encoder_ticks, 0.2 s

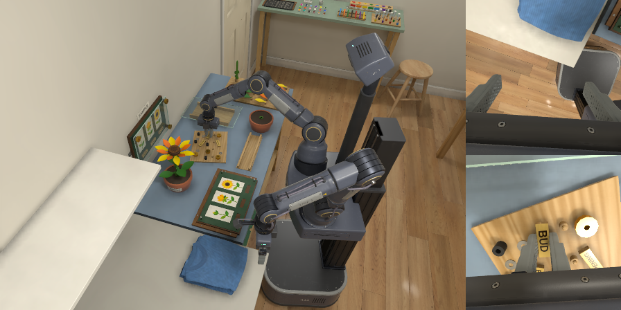R joints 17 56 -8 62 -15 55 91, 581 -402 22, 0 0 -100, -97 24 -1, 15. L joints 5 -3 -18 107 -21 69 -17, 321 401 253, 0 0 -100, 0 -100 0, 110. Torso joints 499. Base. Camera 418 1011 1335, 1 -69 -72, -100 -4 2
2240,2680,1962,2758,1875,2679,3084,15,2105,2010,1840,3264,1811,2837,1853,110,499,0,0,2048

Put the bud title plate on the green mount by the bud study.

2236,2667,1961,2760,1876,2692,3083,10,2106,2010,1840,3264,1811,2837,1853,110,499,0,0,2048
